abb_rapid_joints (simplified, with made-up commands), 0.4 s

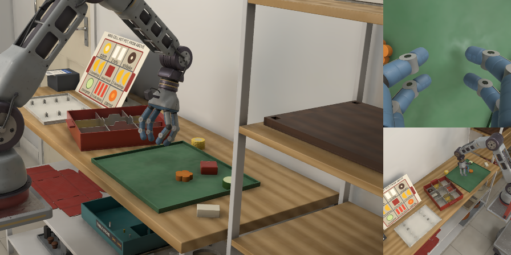R joints -5 34 99 -4 67 -99, 790 28 91, -33 -10 -94, -29 96 0, 41, tips 18 -29 147, 18 29 147, -18 29 147, -18 -29 147. Torso joints 345. Base. Camera -49 -1326 657, 55 77 -31, 82 -57 4
MoveAbsJ [-5.4,34.0,99.2,-4.4,66.6,-98.9], v10, fine, tool0;
g_MoveTo 41.4;
Set_thumb [18.5,-28.5,146.5];
Set_index [18.4,28.9,146.8];
Set_middle [-18.4,28.7,146.9];
Set_ring [-18.4,-29.0,146.7];
Set_torso [345.4];
Set_base [0.0,0.0,0.0];

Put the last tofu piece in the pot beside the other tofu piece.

MoveAbsJ [7.8,32.5,102.0,-3.2,65.4,-96.1], v300, fine, tool0;
g_MoveTo 41.7;
Set_thumb [18.4,-28.2,146.5];
Set_index [18.4,29.1,146.8];
Set_middle [-18.4,28.9,146.9];
Set_ring [-18.4,-29.3,146.7];
Set_base [0.0,0.2,0.0];
